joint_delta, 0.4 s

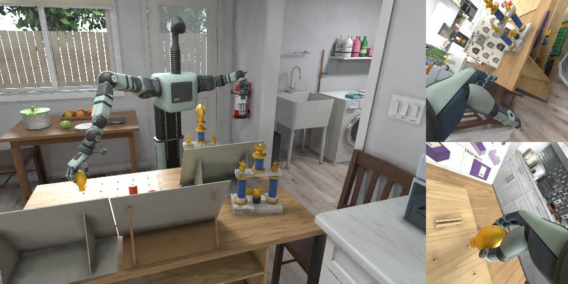R joints 127 53 -15 81 26 6 10, 391 -666 918, -2 -1 -100, 28 -96 1, 45, tips 12 7 105, 20 64 105, 5 64 105, -8 34 51. L joints 98 132 100 136 72 -27 -117, 217 400 1048, 0 1 -100, -77 64 0, 81, tips 13 10 103, 18 -89 104, 3 -90 105, -11 -90 102. Torso joints 811. Base. Camera 1659 -769 1507, -79 51 -34, 54 84 1

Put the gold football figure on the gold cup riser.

R673466375581402474332485t501523497i499488497m500489497r500500498 B500500500
